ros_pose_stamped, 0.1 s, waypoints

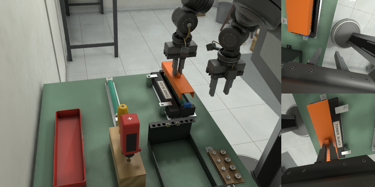R 465 -36 114, 0 0 -100, 97 23 0, 11. L 333 89 118, 0 0 -100, -97 -24 0, 44. Base. Camera 620 811 646, -2 -80 -60, -100 0 3
right_pose: {position: {x: 0.4651, y: -0.0359, z: 0.1143}, orientation: {x: 0.619, y: 0.785, z: -0.001, w: 0.001}}
right_gripper: {position: 0.0106}
left_pose: {position: {x: 0.3331, y: 0.0889, z: 0.1180}, orientation: {x: 0.787, y: -0.617, z: 0.000, w: 0.002}}
left_gripper: {position: 0.0440}
base: {forward: 0.0000, left: 0.0000, turn_left: 0.000}

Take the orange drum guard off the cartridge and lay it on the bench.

right_pose: {position: {x: 0.4643, y: -0.0358, z: 0.1137}, orientation: {x: 0.619, y: 0.785, z: 0.000, w: 0.001}}
right_gripper: {position: 0.0000}
left_pose: {position: {x: 0.3329, y: 0.0892, z: 0.1181}, orientation: {x: 0.787, y: -0.617, z: 0.000, w: 0.002}}
base: {forward: 0.0015, left: 0.0000, turn_left: 0.000}
